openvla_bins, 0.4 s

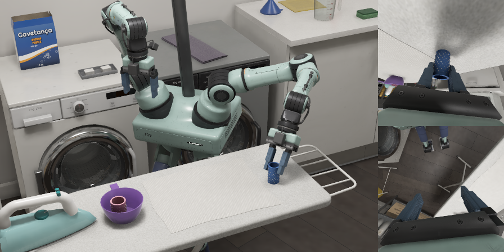R -163 -117 2023, 3 87 49, 92 17 -35, 94. L 271 137 1920, -32 95 -3, 82 26 -51, 37. Camera 2002, -3 -87 -49

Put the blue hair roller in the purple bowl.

128 128 128 128 128 128 255 117 84 106 128 128 128 90
